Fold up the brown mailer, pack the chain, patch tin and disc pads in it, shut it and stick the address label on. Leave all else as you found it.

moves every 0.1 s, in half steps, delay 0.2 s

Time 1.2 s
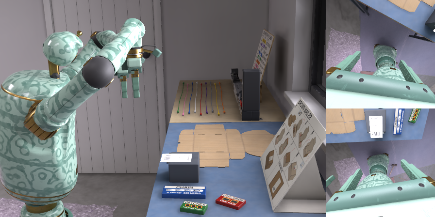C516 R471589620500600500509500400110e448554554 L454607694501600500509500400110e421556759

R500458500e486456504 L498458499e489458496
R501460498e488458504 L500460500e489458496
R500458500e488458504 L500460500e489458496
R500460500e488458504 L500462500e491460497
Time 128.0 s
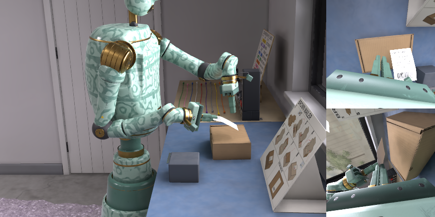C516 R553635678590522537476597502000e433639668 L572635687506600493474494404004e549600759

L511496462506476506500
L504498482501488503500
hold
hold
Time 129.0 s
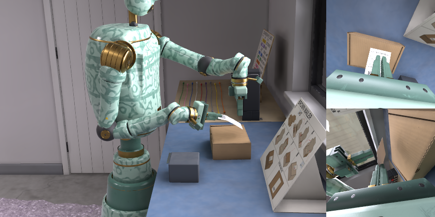C516 R555635681590522537476597501000e435640667 L574634678500600500495500400004e548592745

hold
R504524501 L500510500
R508546501 L502522501500502500500
R506550500500502500500 L501528503
R500544500 L501528503
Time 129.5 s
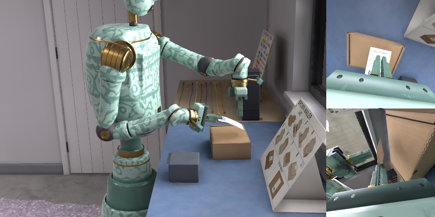C516 R556640681590522537476597501000e435640665 L574636678500600500494500400004e547593745

R493538502 L501532503
R491534501 L499540502500502500500
R494532500 L502552501
R494528500 L502558501
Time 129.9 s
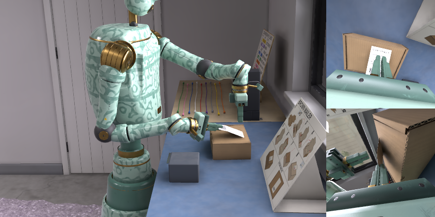C516 R555649681590522537476597502000e433640662 L575644678500600500494500400004e546596745

R496518501 L500550500
L500536500
L500528500
L500522500
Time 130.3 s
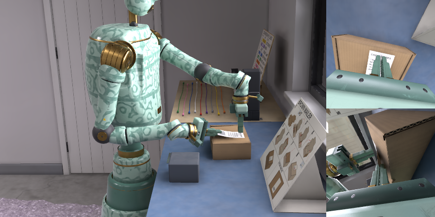C516 R554653681591522536476597502000e432640659 L575654678500600500493500400004e543600744

hold
L500512500
hold
hold
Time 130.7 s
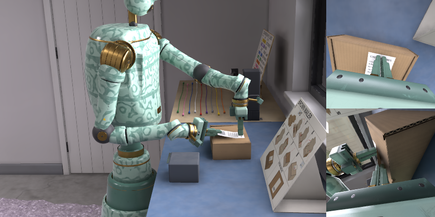C516 R554653681591522536476597502000e433640660 L575656678500600500493500400004e543601743

R497498501500498500510 L501510503
R497496501 L499506502
hold
R496496501
R478498503
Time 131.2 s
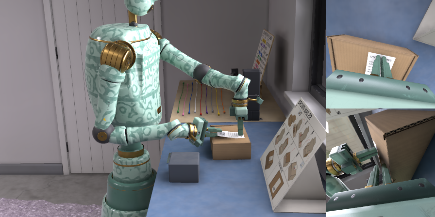C516 R555653681591522537476597502010e433640659 L575656678500600500493500400004e543601744

R459500503
R453502503499500502500
R454510503501500504503
R465528503501500515503
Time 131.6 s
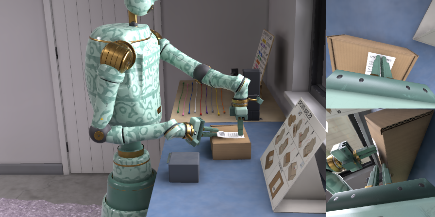C516 R548653681590522537476597501010e425638659 L575656678500600500493500400004e543601744

R473550504502500526495 L497506501
R484554503501500528500 L480508504
R496546501501498522500 L456508506
R499544502499498516500 L441510505
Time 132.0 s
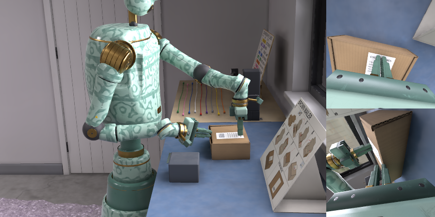C516 R543655682589529536468595503000e423636663 L574656678500600500493500400005e543602745

L442510503
R497544501 L444510504
L442510503
L444510504
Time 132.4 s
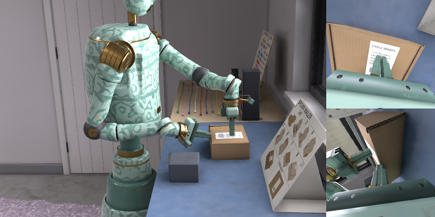C516 R543656682588531537465594504000e423637664 L563656679502600499493500400004e541607749

L450508504502500505518
R505500498500500500500 L505502498500500500503
hold
hold
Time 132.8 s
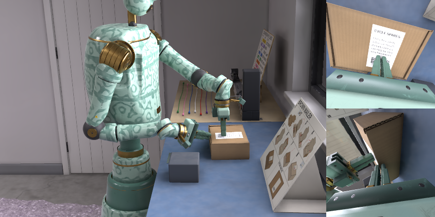C516 R543657682588531536465594503006e423637663 L558656680502600500494500400022e541609751

hold
hold
R480490489501500504504 L497492497501500503500
R461478472500500506523 L495484496501500504500
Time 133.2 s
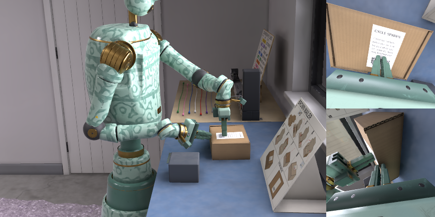C516 R543657682588531537465594504005e423637663 L558656679502600499494500400005e541608750

R456466451499500510500 L488484498
R463460436499500515518 L480494502499500502531
R468460432500498517500 L480502502
R472464435501498515504 L483506500500500500527
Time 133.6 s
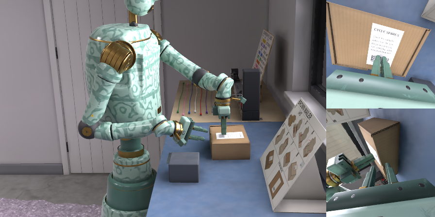C516 R536651674586537536459591503042e416634658 L556654679500600499494500400005e541608750

R479472450501500511500 L489514501
R487482470499500508500 L493520502
R496490488 L497514501
L500504500
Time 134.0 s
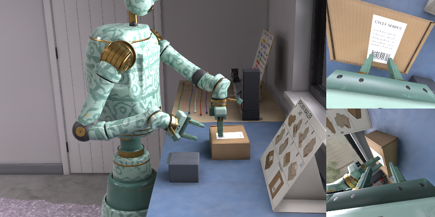C516 R530645661581545537450587503050e415632647 L553656679500600500494500400040e540609751

L504496501
R500500500 L513486500
L539484498
L558492497
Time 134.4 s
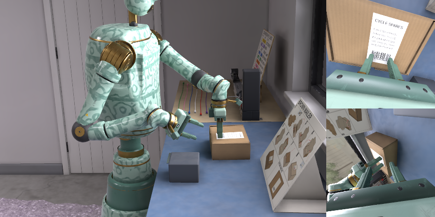C516 R530644660581546537449586503050e415632646 L554656679500600499494499400040e541608751

L548508495
L526518498
L508514501
L502506501
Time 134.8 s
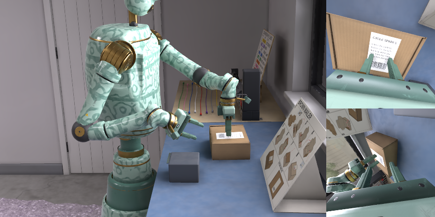C516 R530644660581546537449586503050e415632646 L563656678499600500494500400040e542606748

L504496499
L513486500
L539484498
L558492497
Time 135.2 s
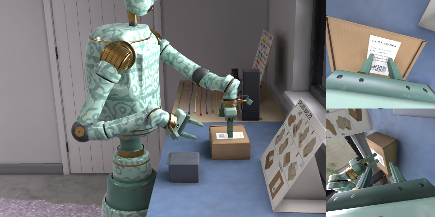C516 R530644661581546537449586503050e415632646 L565655678500600500493500400040e542605748

L548508495
L527518496
L509514499
hold
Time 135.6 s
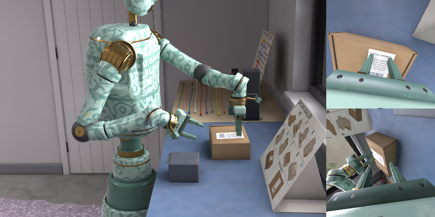C516 R530644660581546537449586503050e415632646 L574656677499600500493500400040e543601743

hold
hold
hold
L499490502
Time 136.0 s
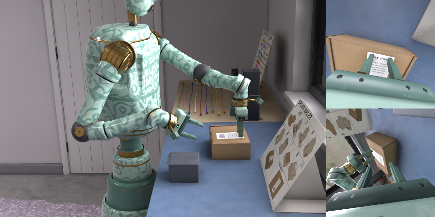C516 R530644661581546537449586503050e415632646 L575656677500600499493499400040e543601743

L496472505
L489448513499500497500
L482436528495502496507
L474440552488502492500
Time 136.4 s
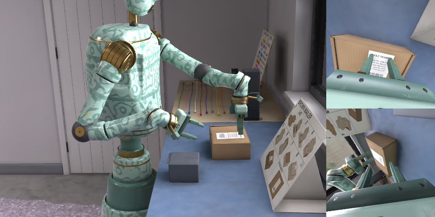C516 R530644660581546537449586503050e415632646 L574650678501600499494499400040e544600746

L468452576485502488508
L462458591483502488500
L460460592482502490506e498520622
L461462588482502490500e489516612
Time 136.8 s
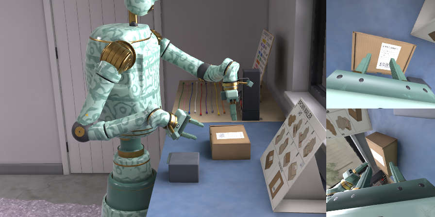C516 R530644661581546537449586503050e415632646 L568638693510599488492488401053e548604769

L464466579484502490500e484508600
L473474559490502492500e487502574
L483484537493502496500
L492494516
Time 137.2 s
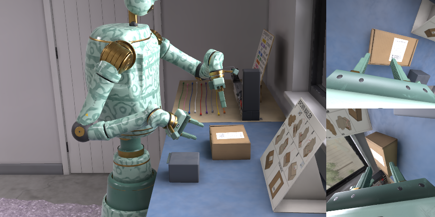C516 R530644661581546537449586503050e415632646 L561631709518595476489477403059e545607790

L498498506
hold
hold
hold
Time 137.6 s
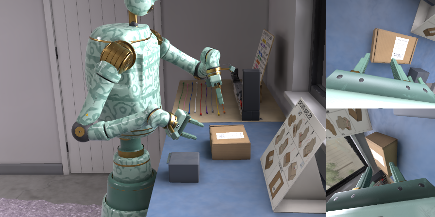C516 R530644661581546537449586503050e415632646 L561630712518595474488476404059e544607793

hold
hold
hold
hold
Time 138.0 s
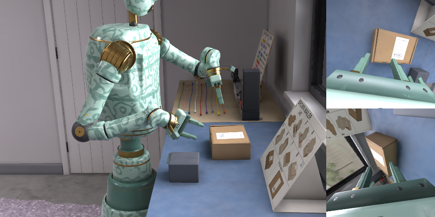C516 R530644661581546537449586503050e415632646 L561630712518595474488476404059e544606793

hold
hold
hold
hold
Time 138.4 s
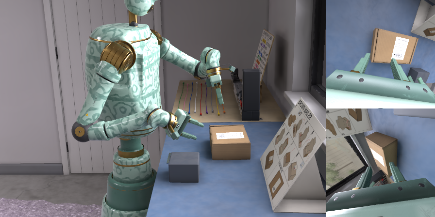C516 R530644661581546537449586503050e415632646 L561630712518595474488476404059e544606793

done
